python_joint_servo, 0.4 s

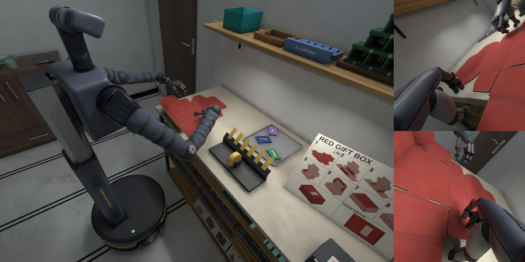R joints 33 30 -29 80 69 -64 -43, 595 -173 8, 7 12 -99, 52 84 13, 27, tips 16 17 107, 16 76 107, 7 43 74, -10 40 66, -21 39 60. L joints 53 25 -48 36 126 -54 -92, 705 173 21, 27 -46 -85, -42 73 -53, 36, tips 16 -21 124, 23 -72 126, 6 -72 125, -10 -40 66, -22 -39 60. Torso joints 710. Base. Camera -146 -823 807, 53 52 -67, 71 -70 2
right.servo_j([0.582, 0.528, -0.513, 1.399, 1.213, -1.116, -0.755])
right.gripper.move(0.027)
right.move_thumb(0.016, 0.017, 0.107)
right.move_index(0.016, 0.076, 0.107)
right.move_middle(0.007, 0.043, 0.074)
right.move_ring(-0.010, 0.040, 0.066)
right.move_little(-0.021, 0.039, 0.060)
left.servo_j([0.926, 0.429, -0.835, 0.624, 2.193, -0.947, -1.614])
left.gripper.move(0.036)
left.move_thumb(0.016, -0.021, 0.124)
left.move_index(0.023, -0.072, 0.126)
left.move_middle(0.006, -0.072, 0.125)
left.move_ring(-0.010, -0.040, 0.066)
left.move_little(-0.022, -0.039, 0.060)
torso.move(0.710)
base.move(0.000, 0.000, 0.000)

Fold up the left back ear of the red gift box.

right.servo_j([0.589, 0.498, -0.528, 1.365, 1.193, -1.096, -0.764])
right.move_thumb(0.016, 0.017, 0.106)
right.move_index(0.016, 0.077, 0.107)
right.move_middle(0.006, 0.043, 0.074)
right.move_ring(-0.011, 0.040, 0.066)
left.servo_j([0.927, 0.427, -0.835, 0.619, 2.191, -0.946, -1.615])
left.move_thumb(0.016, -0.022, 0.124)
left.move_middle(0.006, -0.072, 0.126)
left.move_little(-0.021, -0.039, 0.059)
